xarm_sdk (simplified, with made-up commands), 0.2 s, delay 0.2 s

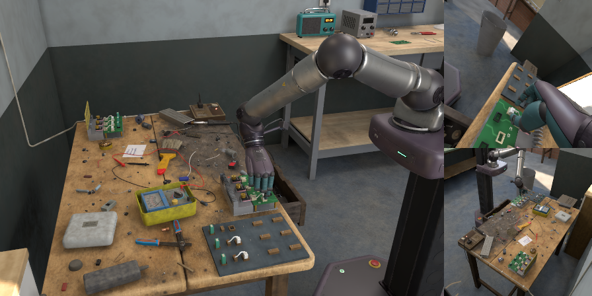R 496 -49 63, -1 0 -100, 3 100 0, 10, tips 15 29 125, 15 65 125, 6 43 74, -10 40 66, -21 39 59. Base. Camera 860 867 714, -22 -86 -46, -97 25 -1
arm.set_servo_cartesian([496.1, -49.5, 62.6, 179.8, -0.4, 178.5])
arm.set_gripper_position(85)
arm.move_thumb(14.6, 29.4, 124.5)
arm.move_index(15.1, 64.8, 125.5)
arm.move_middle(6.4, 43.2, 74.1)
arm.move_ring(-9.5, 40.4, 66.0)
arm.move_little(-21.2, 38.5, 59.2)
base.move(0.0, 0.0, 0.0)

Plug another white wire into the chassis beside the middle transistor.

arm.set_servo_cartesian([504.8, -39.8, 79.0, 179.8, -0.4, 178.5])
arm.set_gripper_position(98)
arm.move_thumb(14.6, 28.9, 124.5)
arm.move_index(15.0, 64.9, 125.3)
arm.move_middle(6.4, 43.3, 74.0)
arm.move_little(-20.9, 38.5, 58.9)
base.move(0.0, 0.1, 0.0)
